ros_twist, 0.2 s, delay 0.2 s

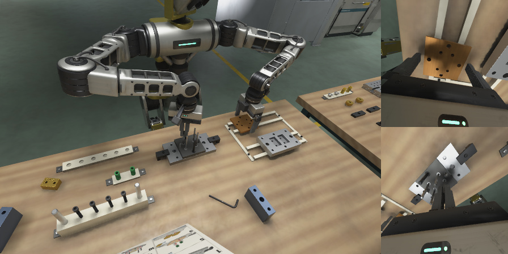R 358 -107 92, 0 0 -100, -52 -86 0, 5. L 340 205 32, 0 0 -100, 100 -3 0, 110. Base. Camera 813 -338 627, -62 35 -70, 42 90 8

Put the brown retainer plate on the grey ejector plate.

right_twist: {linear: {x: 0.002, y: -0.005, z: 0.072}, angular: {x: 0.00, y: 0.00, z: 0.00}}
right_gripper: {position: 0.020}
left_twist: {linear: {x: 0.001, y: 0.000, z: 0.003}, angular: {x: 0.00, y: 0.00, z: 0.02}}
left_gripper: {position: 0.061}
cmd_vel: {linear: {x: 0.000, y: 0.000}, angular: {z: 0.00}}
